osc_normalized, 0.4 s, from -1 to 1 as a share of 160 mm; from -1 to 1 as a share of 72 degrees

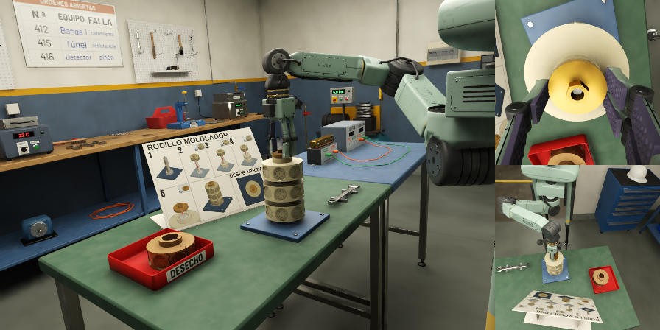R 672 76 1031, 0 0 -100, -100 7 0, 56. Base. Camera -29 759 1213, 77 -60 -22, -63 -77 -8

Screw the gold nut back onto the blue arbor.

[-0.004, 0.000, -0.001, 0.000, 0.000, -0.038, 0.23, 0.000, 0.000, 0.000]
